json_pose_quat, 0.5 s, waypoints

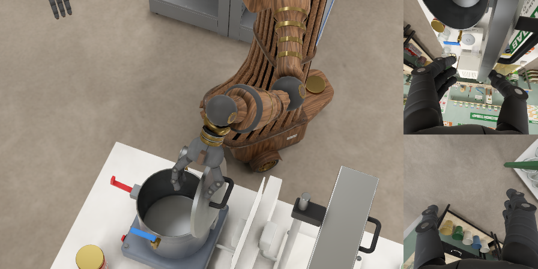R 698 -236 1115, 0 0 -100, 0 100 0, 126, tips 0 -75 145, 23 74 147, 0 74 147, -23 74 147. L 581 719 1363, 46 34 -82, -66 75 -7, 60, tips 0 42 145, 23 -35 146, 0 -35 146, -23 -35 146. Camera 847 1377 2949, -19 -44 -88, -92 40 0
{"right": {"position": [0.698, -0.236, 1.115], "rotation": [0.001, 0.000, 1.000, 0.000], "gripper": 0.126, "thumb": [0.000, -0.075, 0.145], "index": [0.023, 0.074, 0.147], "middle": [0.000, 0.074, 0.147], "ring": [-0.023, 0.074, 0.147]}, "left": {"position": [0.581, 0.719, 1.363], "rotation": [0.292, -0.348, 0.888, 0.078], "gripper": 0.060, "thumb": [0.000, 0.042, 0.145], "index": [0.023, -0.035, 0.146], "middle": [0.000, -0.035, 0.146], "ring": [-0.023, -0.035, 0.146]}}

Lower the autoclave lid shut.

{"right": {"position": [0.699, -0.237, 1.114], "rotation": [0.000, 0.000, 1.000, 0.000]}, "left": {"position": [0.656, 0.645, 1.321], "rotation": [0.306, -0.315, 0.887, 0.145], "gripper": 0.049, "thumb": [0.000, 0.031, 0.145], "index": [0.023, -0.036, 0.146], "middle": [0.000, -0.036, 0.146], "ring": [-0.023, -0.036, 0.146]}}
